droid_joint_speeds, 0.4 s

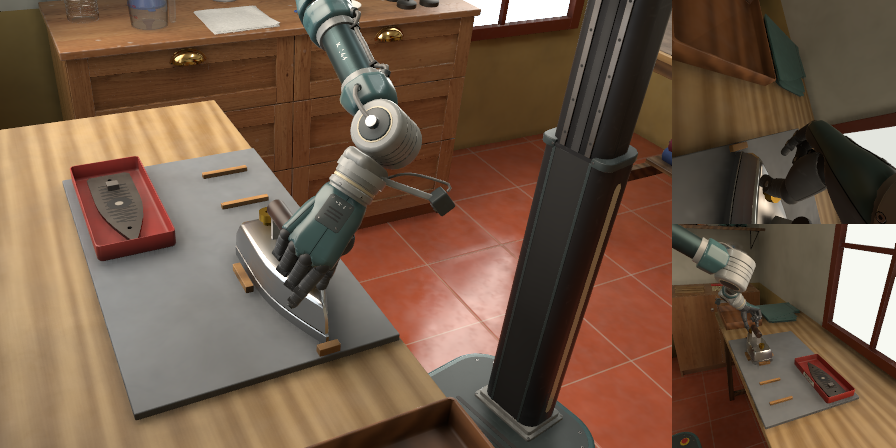R joints 59 16 -105 83 14 -61 63, 538 39 94, 17 -31 -93, 87 49 0, 25, tips 29 18 124, 15 73 125, 6 43 74, -10 40 66, -22 40 59. Torso joints 901. Base. Camera 948 619 669, -51 -65 -55, -81 59 5

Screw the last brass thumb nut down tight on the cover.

[-0.04, 0.08, -0.02, 0.21, -0.10, -0.13, 0.08, 0.86, -0.009, 0.003, 0.001, 0.000, 0.000, 0.000, 0.000, 0.000, 0.000, 0.000, 0.000, 0.000, 0.000, 0.000, 0.000, 0.001, 0.001, 0.000, -0.005]
